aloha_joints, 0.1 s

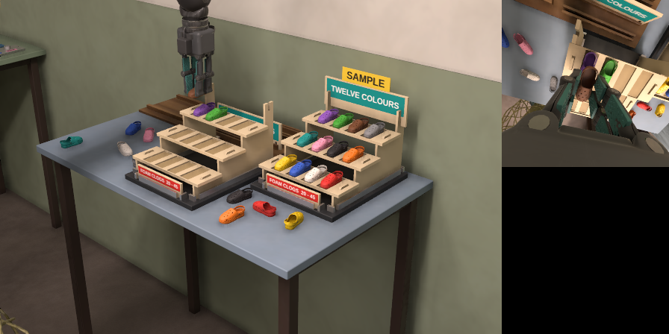R joints 148 9 8 106 -17 -44 7, 724 -211 205, 0 0 -100, 13 -99 0, 26. Torso joints 614. Base. Camera -283 -1617 793, 58 69 -43, 76 -65 -2
[2.580, 0.150, 0.147, 1.851, -0.292, -0.767, 0.130, 0.23, 0.614, 0.000, 0.000, 0.000]

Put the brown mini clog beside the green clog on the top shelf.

[2.559, 0.205, 0.092, 1.812, -0.312, -0.779, 0.087, 0.21, 0.614, 0.000, 0.000, 0.000]
